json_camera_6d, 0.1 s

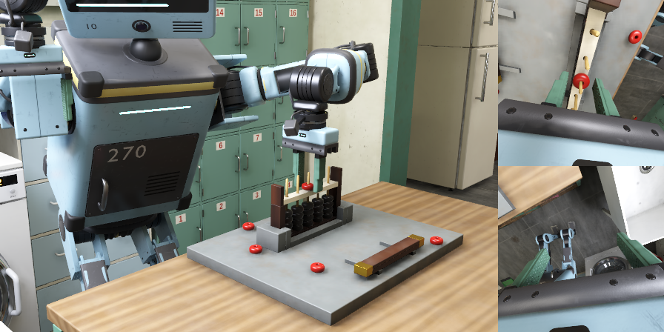R -377 -86 974, -1 96 26, -84 14 -53, 110. L 124 36 1170, 0 97 26, -71 -19 68, 40. Base. Camera 476, 1 -96 -26
{"right": {"position": [-0.377, -0.086, 0.974], "rotation": [0.549, 0.223, -0.806, -0.836, 0.140, -0.530], "gripper": 0.110}, "left": {"position": [0.124, 0.036, 1.170], "rotation": [-0.709, 0.182, -0.681, -0.705, -0.187, 0.684], "gripper": 0.040}, "base": [0.000, 0.000, 0.000]}

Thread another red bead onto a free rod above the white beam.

{"right": {"position": [-0.377, -0.086, 0.974], "rotation": [0.549, 0.222, -0.806, -0.836, 0.140, -0.530], "gripper": 0.110}, "left": {"position": [0.124, 0.027, 1.168], "rotation": [-0.709, 0.182, -0.682, -0.705, -0.186, 0.684], "gripper": 0.040}, "base": [0.000, 0.000, 0.000]}
